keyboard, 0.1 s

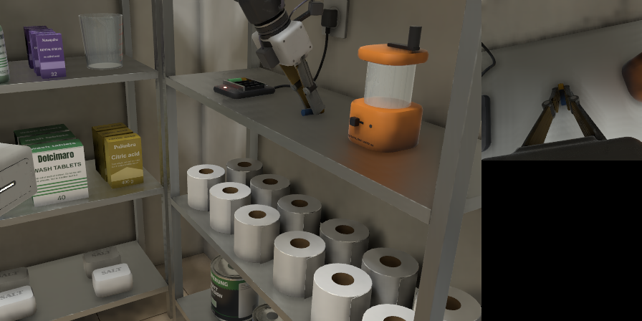R 148 257 987, 47 85 24, 50 -3 -87, 13. Camera 280, 0 36 93, 100 -1 0

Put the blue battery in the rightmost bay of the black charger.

> a2 r2 s1 x5
